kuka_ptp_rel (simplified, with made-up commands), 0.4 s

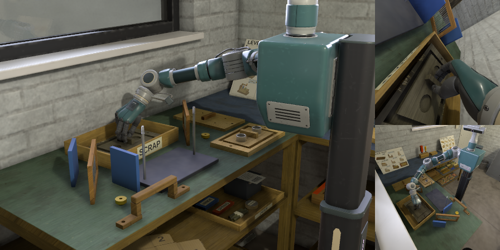R joints 74 27 -88 45 122 -53 -91, 707 -110 894, 27 2 -96, 4 100 3, 11, tips 14 34 124, 23 61 125, 6 61 125, -10 43 56, -22 42 51. Torso joints 748. Base. Camera -316 1100 1486, 50 -80 -33, -85 -53 -1

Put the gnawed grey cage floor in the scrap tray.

PTP_REL {A1 0.59, A2 0.33, A3 0.08, A4 0.61, A5 -0.28, A6 -0.38, A7 0.72}
GRIP(16.5)
SET_thumb({thumb_x -0.9, thumb_y -15.6, thumb_z 4.9})
SET_index({index_x 0.7, index_y 9.1, index_z 2.2})
SET_middle({middle_x 0.2, middle_y 10.6, middle_z 3.7})
